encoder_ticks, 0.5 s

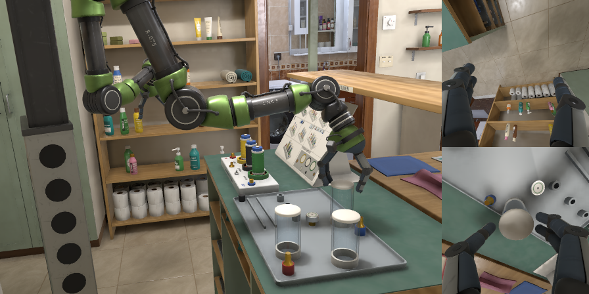R joints 24 14 85 -26 -71 -134, 534 -468 979, -2 4 -100, -39 92 4, 67, tips 0 -42 145, 12 42 147, -12 41 146. L joints 32 -6 120 -41 -113 -83, 344 461 1051, 17 10 -98, -78 62 -7, 126, tips 0 75 145, 12 -74 147, -12 -74 147. Torso joints 806. Base. Camera -161 -1171 1345, 43 86 -26, 89 -46 -5
2320,2202,3014,1749,1240,518,67,0,-42,145,12,42,147,-12,41,146,2410,1985,3408,1586,766,1108,126,0,75,145,12,-74,147,-12,-74,147,806,0,0,2048

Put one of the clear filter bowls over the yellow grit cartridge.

2320,2202,3003,1747,1251,524,65,0,-40,145,12,39,147,-12,39,146,2410,1985,3408,1586,766,1108,126,0,75,145,12,-74,147,-12,-74,147,806,0,0,2048
